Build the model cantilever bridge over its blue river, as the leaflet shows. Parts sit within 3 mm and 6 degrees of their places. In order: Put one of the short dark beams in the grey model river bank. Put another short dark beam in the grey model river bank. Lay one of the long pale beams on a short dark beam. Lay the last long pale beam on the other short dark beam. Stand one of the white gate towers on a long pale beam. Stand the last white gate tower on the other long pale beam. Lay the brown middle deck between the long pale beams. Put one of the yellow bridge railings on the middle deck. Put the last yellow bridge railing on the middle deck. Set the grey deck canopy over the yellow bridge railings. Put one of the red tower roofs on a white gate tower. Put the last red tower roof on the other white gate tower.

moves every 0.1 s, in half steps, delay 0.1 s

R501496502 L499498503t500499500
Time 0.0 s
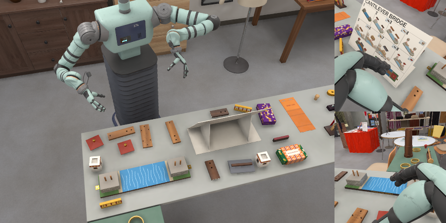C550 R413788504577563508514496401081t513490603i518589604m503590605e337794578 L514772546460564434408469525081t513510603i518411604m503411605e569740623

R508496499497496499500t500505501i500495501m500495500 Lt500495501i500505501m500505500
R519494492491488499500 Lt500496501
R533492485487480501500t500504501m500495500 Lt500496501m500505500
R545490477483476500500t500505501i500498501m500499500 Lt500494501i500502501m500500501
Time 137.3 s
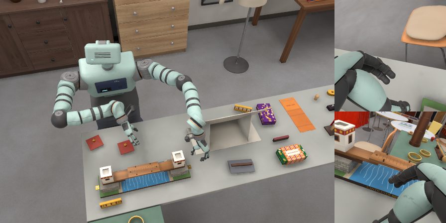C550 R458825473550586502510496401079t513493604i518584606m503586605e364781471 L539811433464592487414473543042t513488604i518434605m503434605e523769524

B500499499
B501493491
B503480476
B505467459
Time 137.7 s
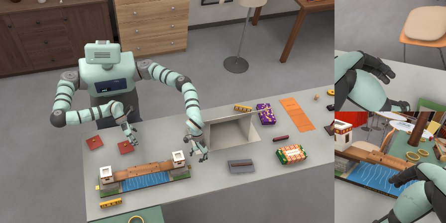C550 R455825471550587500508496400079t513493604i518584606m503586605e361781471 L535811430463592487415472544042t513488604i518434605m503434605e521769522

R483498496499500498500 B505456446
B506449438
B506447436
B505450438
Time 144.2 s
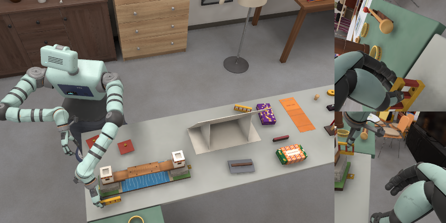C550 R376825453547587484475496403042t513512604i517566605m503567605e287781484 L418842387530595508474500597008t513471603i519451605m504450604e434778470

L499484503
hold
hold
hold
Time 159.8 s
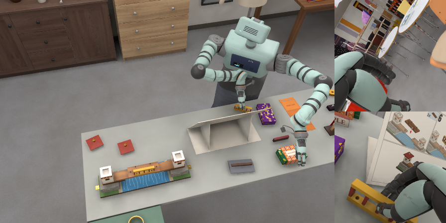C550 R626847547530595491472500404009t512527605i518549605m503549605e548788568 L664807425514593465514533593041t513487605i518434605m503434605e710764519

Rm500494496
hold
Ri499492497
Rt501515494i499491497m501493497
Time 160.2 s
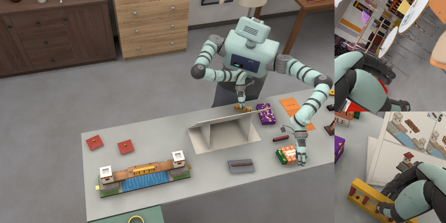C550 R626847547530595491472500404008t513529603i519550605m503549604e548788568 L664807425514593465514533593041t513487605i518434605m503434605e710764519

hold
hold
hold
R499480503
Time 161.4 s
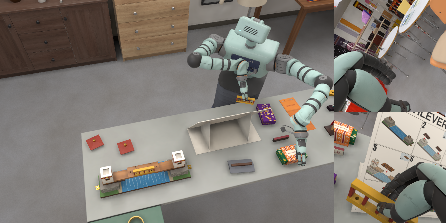C550 R623819542533594491477498403008t513529603i519549605m504549605e540770575 L664807425514593465514533593041t513487605i518434605m503434605e710764519

R466416458494494496500
R460420456494496496500
R456422455
R452426457497500497500
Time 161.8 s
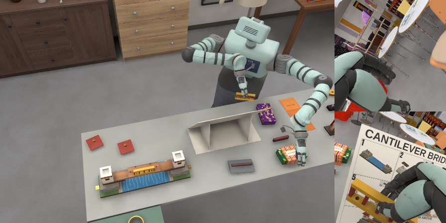C550 R616800532536593489482495402008t513529603i519549605m504549605e533766582 L664807425514593465514533593041t513487605i518434605m503434605e710764519

R448428456495502498500
R441432457496506500500
R437434461498508501500e488496513
R433438463498512501500
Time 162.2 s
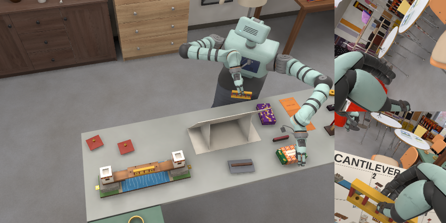C550 R604785521537592486480493402008t513529603i519549605m504549605e529763587 L664807425514593465514533593041t513487605i518434605m503434605e710764519

R430440466497514503500
R427442469497514503500
R425444470498516501500
R427452476498516501500
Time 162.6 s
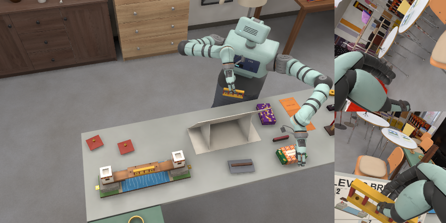C550 R586770512534592482470492405008t513529603i519549605m504549605e527759590 L664807425514593465514533593041t513487605i518434605m503434605e710764519

R433460480496514502500
R445468486496510502500
R459478491498508501500
R477488496
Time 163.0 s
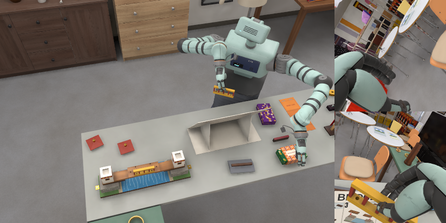C550 R573763507531592477462491408008t513529603i519549605m504549605e527758592 L664807425514593465514533593041t513487605i518434605m503434605e710765519

hold
hold
hold
hold
hold
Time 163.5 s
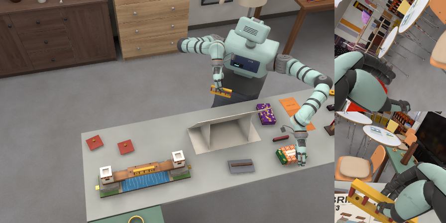C550 R571762507531592477460490409008t513529603i519549605m504549605e526758592 L664807425514593465514533593041t513487605i518434605m503434605e710764519

R502498504
hold
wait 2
R499504503 L499502503
R498518501502500499500e497524488 L498518501e495530489
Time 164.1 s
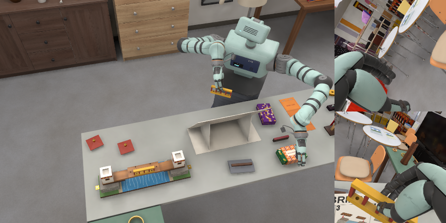C550 R571762507531592477460490409008t513529603i519549605m504549605e526758592 L664807425514593465514533593041t513487605i518434605m503434605e710765519

R497536497e493542483 L498538501502500499500e502556484
R496552495e489554483 L497554499e505568481
R497554497e485556484 L497554497e508570482
R499544503e488550486 L499544503500500500500e507564484
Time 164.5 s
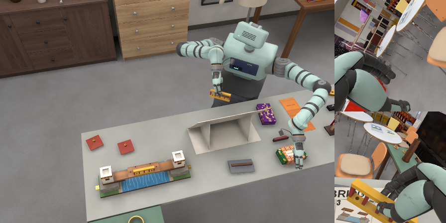C550 R571771505531592478460492409008t513529603i519549605m504549605e525765590 L664816424514593467514532594041t513487605i518434605m503434605e711774517

R500534506500500500500e490544485 L502534506e506558489
R501530508e491544484 L500528506e504554488
R500526504e494540485 L500526504e503552486
R500534504e491544484 L501532502e505562485
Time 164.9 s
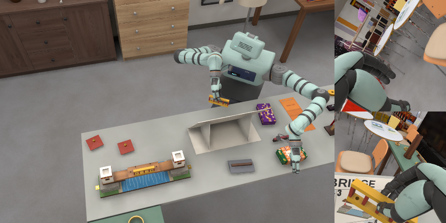C550 R571781505531592478460492409008t513529603i519549605m504549605e521777587 L664827424514593467514532594041t513487605i518434605m503434605e715790514

R502528504e492540486 L501526502e504560488
R503518507e495532489 L500516506498500501500e506554489
R503508512498500501500e497530488 L501504508e506556489
R503494512e500514494 L503490507498500501500e500536494
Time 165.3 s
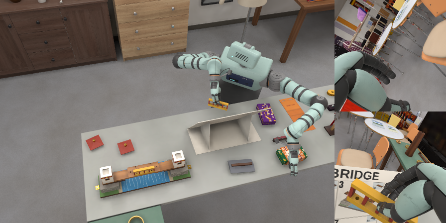C550 R571788506531592478460492409008t513529603i519549605m504549605e520783585 L664833424514593466514532594041t513487605i518434605m503434605e717799512

R501490508
hold
hold
hold
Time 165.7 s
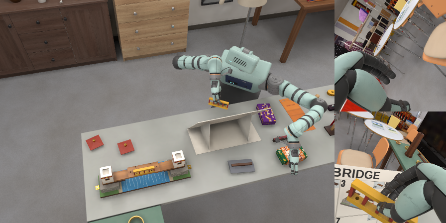C550 R572787507531592477460491409008t513529603i519549605m504549605e520784585 L665831425513593465514533593041t513487605i518434605m503434605e718803512

L475504502502500506500
L451504507505498513500
L432504513508496520500
L419504518512496523500
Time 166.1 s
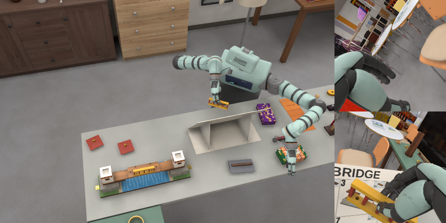C550 R571787507531592477460491409008t513529603i519549605m504549605e520784585 L659833425509594467512531594041t513487605i518434605m503434605e716804510

L414506522512498525500
L415506524514496524500
L415508526514496523500
L416506528514496523500
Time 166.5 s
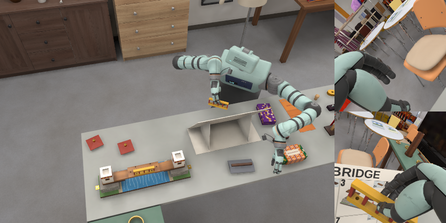C550 R571787507531592477460491409008t513529603i519549605m504549605e520784585 L640834430493597477504523597041t513487605i518434605m503434605e707805505

L418508531515494522500
L419510535517494521500
L420510537516494519500
L424514537516494517500
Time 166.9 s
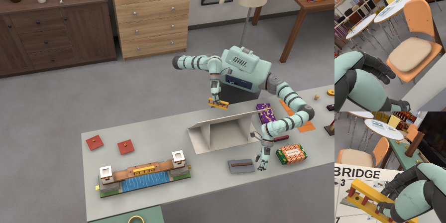C550 R571787507531592477460491409008t513529603i519549605m504549605e520784585 L621837436477597488497512599041t513487605i518434605m503434605e696807502

L436522535512494514500
L453528528509496511500
R501496502498500501500 L476526516
L496520506503500501500
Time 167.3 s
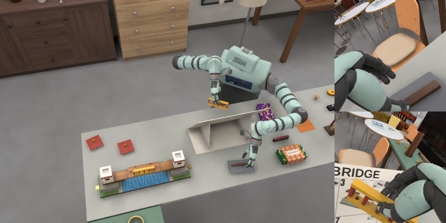C550 R571787507531592477460491409008t513529603i519549605m504549605e520784585 L606843444467594496491501600041t513487605i518434605m503434605e688810499

L501510502
R502498504
hold
hold
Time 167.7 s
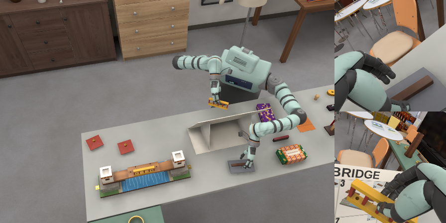C550 R571787507531592477460490409008t513529603i519549605m504549605e520784585 L606845444467594497491500600041t513487605i518434605m503434605e688811499

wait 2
L503496503
L505496502
hold
L501498502
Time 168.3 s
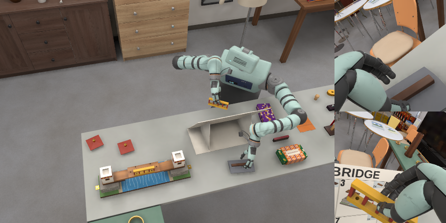C550 R571787507531592477460490409008t513529603i519549605m504549605e520784585 L607845444467594497491500600041t513487605i518434605m503434605e688811499

hold
hold
L500506504t500493500i500506500m500506500
L500516504499500503500t500488500i500511500m500511500
L500520504t500487500i500512500m500512500
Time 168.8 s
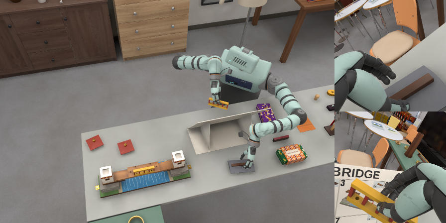C550 R571787507531592477460490409008t513529603i519549605m504549605e520784585 L606847444466594497491500600036t513485605i518437605m503436605e688811499

L502518504t500488500i500511500m500512500
L501514502t500495498i500503499m500502499
L501506502t500499500i500502500m500502500
Lt500498499i500502499m500501500
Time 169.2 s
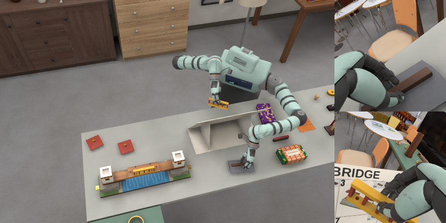C550 R571787507531592477460490409008t513529603i519549605m504549605e520784585 L606851444466594497491500600014t513473604i518447605m503447604e689814499

Lt500490497i500507498m500504499
Lt501483494i499511496m500506498
Lt502482494i499512496m500507498
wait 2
L501500502502500499500t499496501i501503500m500501501
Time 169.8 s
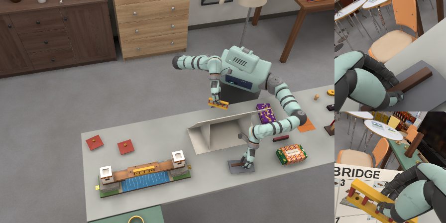C550 R571787507531592477460490409008t513529603i519549605m504549605e520784585 L606851444466594497492501600010t513471604i517450605m503448605e689814499

Lt502484494
Lt502482493
Li500504499
Lt502484494i500506499m500503500
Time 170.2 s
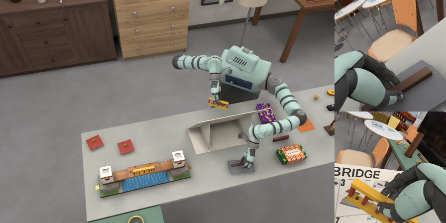C550 R571787507531592477460490409008t513529603i519549605m504549605e520784585 L607851444466594497492500600010t513470604i518448606m503448606e689814499

Lm500503500
hold
Li499506499m500502500
hold
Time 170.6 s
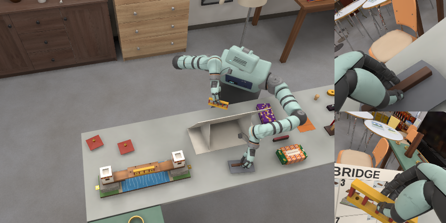C550 R571787507531592477460490409008t513529603i519549605m504549605e520784585 L607851444466594497492500600010t513470604i519448607m504448606e689814499

hold
L501484502500500500500
L503462501
L509432496
L522412491500502500500m500504499
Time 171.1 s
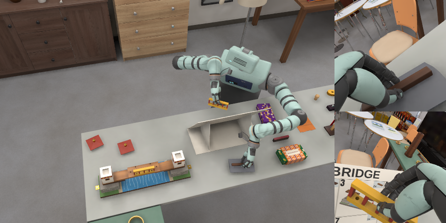C550 R571787506531592477460490409008t513529603i519549605m504549605e520784585 L607846444466594497492500600009t514468604i518446607m503446607e689810499

L538410482499506503500i500507499
L549416471500508504500t502486495i500506499
L556424467500506504500m500504499
L559428465497506503500t501487495
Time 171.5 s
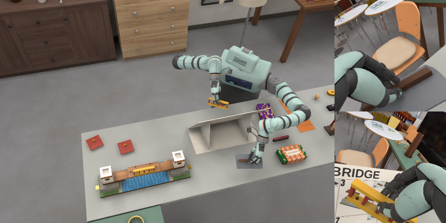C550 R571787507531592477460490409008t513529603i519549605m504549605e520784585 L616827439464593498496500600006t514464603i519447608m503445608e694804502

L559428465497506503500
L558426468498502505500
L557422475496498506500
L554418484495494509500
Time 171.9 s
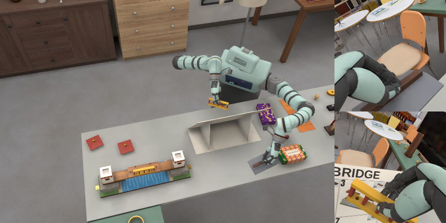C550 R571787507531592477460490409008t513529603i519549605m504549605e520784585 L629812431461592498499502600000t516460601i519451607m503444608e697799504

L547414505493488509500
L542416524493484509500
L543430537492484507500
L543446543494488507500
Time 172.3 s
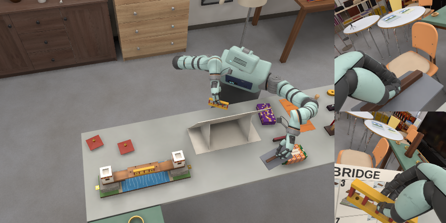C550 R571787507531592477460490409008t513529603i519549605m504549605e520784585 L638796431455589491491505599000t516460601i519451607m503444608e701794507

L541462537495492504500
L533476528497496503500
L518486517
hold
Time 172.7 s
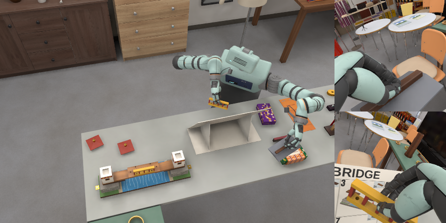C550 R571787507531592477460490409008t513529603i519549605m504549605e520784585 L647787438453587484484509598000t516460601i519451607m503444608e710792511

hold
L499496503
hold
hold
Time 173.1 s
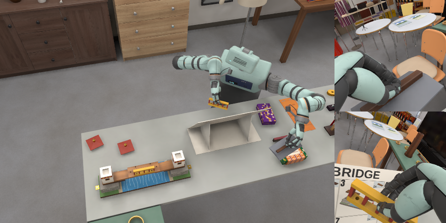C550 R571787507531592477460490409008t513529603i519549605m504549605e520784585 L647787438453587485484509598000t516460601i519451607m503444608e710792512

hold
hold
hold
L498494505
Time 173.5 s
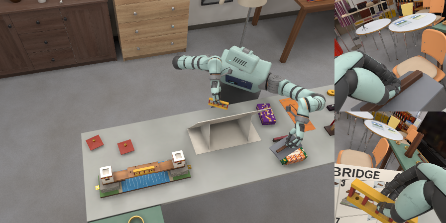C550 R571787507531592477460490409008t513529603i519549605m504549605e520784585 L647787438453587485484509598000t516460601i519451607m503444608e710792512

B501496502
B503491504
B505486506
L494496502 B506482507
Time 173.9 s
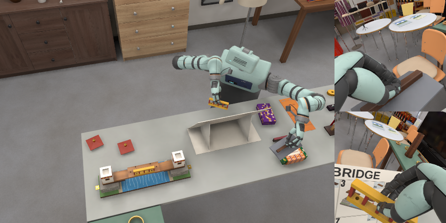C550 R571787507531592477461490409008t513529603i519549605m504549605e518784585 L647787439452587484483509598000t516460601i519451607m503444608e709792512

B507478509
B509473512
B510469514
B511465515
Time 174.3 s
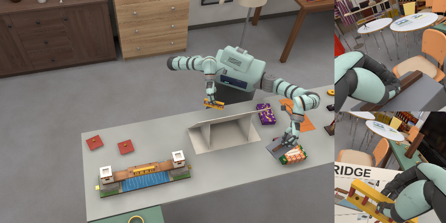C550 R563787506532592478464490407008t513529603i519549605m504549605e507784582 L642787441453587483480509598000t516460601i519451607m503444608e700792517

B513461516
B515457518
B516454520
B517451521
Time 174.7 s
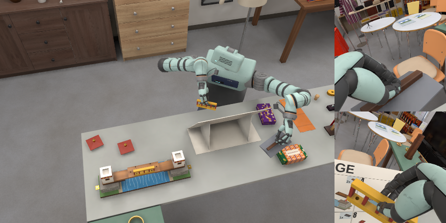C550 R553787504533592479468490406008t513529603i519549605m504549605e495784578 L634787443454587481475509597000t516460601i519451607m503444608e691792521

B518448522
B519444524
B520442525
B521439526
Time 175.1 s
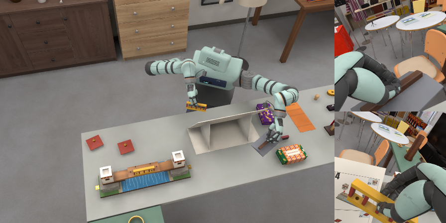C550 R538787501534592482475490404008t513529603i519549605m504549605e475784571 L624787445455587477469509595000t516460601i519451607m503444608e674792527

B521437527
B522435528
B523434528
B524433529
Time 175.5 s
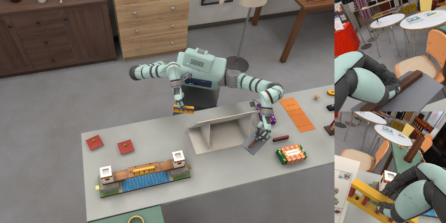C550 R520787496535592485483490402008t513529603i519549605m504549605e452784560 L610787448458587474461509592000t516460601i519451607m503444608e654792534

B524432529
B524431529
B524430530
B524430530
